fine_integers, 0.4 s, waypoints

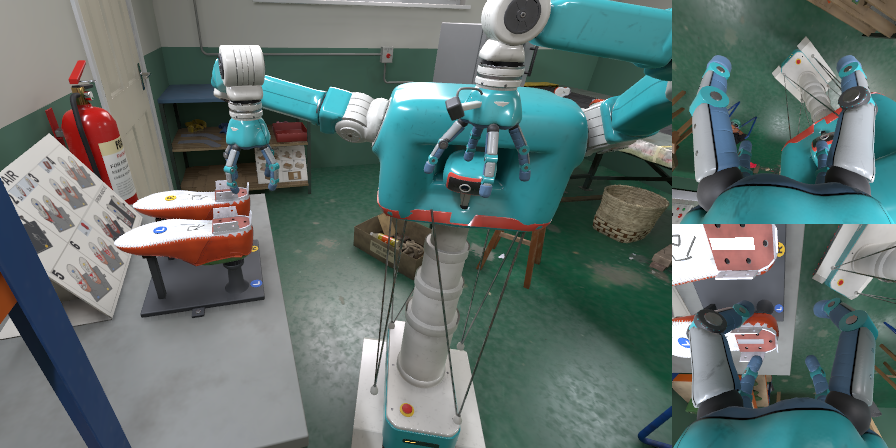R 267 -465 239, 1 -1 -100, 35 94 0, 84, tips 0 -48 123, 48 0 123, 0 49 123, -49 0 123. L 350 -56 326, 0 0 -100, 0 -100 0, 126, tips 0 73 123, 73 0 123, 0 -73 123, -73 0 123. Base. Camera 911 -198 535, -85 -12 -51, -16 99 2
26661,-46536,23902,5537,30851,-62,8361,0,-4848,12303,4835,0,12290,0,4853,12344,-4903,0,12301,35037,-5566,32628,31414,-1,-18,12610,0,7273,12312,7278,0,12309,0,-7278,12309,-7280,0,12308,0,0,0

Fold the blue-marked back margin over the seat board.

30981,-47658,22419,-2422,31171,-630,8433,0,-4865,12302,4800,0,12290,0,4914,12357,-4838,0,12306,35053,-5567,32620,31414,-1,-11,12610,0,7273,12311,7278,0,12309,0,-7278,12309,-7280,0,12308,6,0,0
